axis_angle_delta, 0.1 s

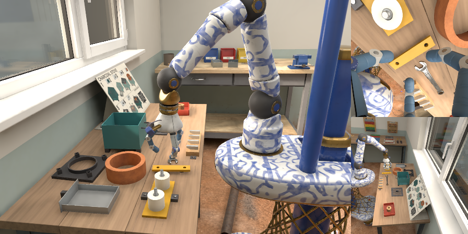R 391 149 96, 6 -7 -100, 50 -86 9, 58, tips 0 -36 138, 32 19 139, -32 19 138. Base. Camera 251 930 523, 13 -92 -36, -99 -13 -2

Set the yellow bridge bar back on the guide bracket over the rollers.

position: -0.3 -2.8 -2.2; rotation: 0.18 0.10 -0.98 19.6; gripper: 5.8; thumb: 0.0 0.0 0.1; index: 0.0 0.0 0.0; middle: 0.0 0.0 0.0
base: 0.0 0.0 0.0
